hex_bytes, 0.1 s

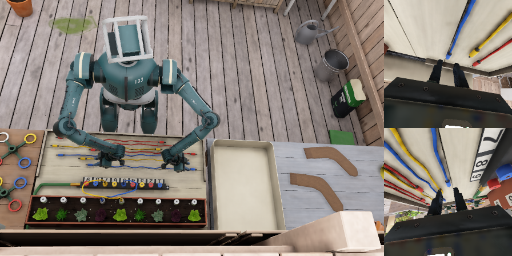R -269 1715 635, -63 77 -1, 2 0 -100, 27. L 249 1716 637, 63 78 3, -6 1 100, 27. Base. Camera 1775, 14 88 46, 99 -16 0

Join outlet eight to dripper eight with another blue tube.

8067FE80B7FF7F37F4C0D8028018107FF7FA806C0A800800800
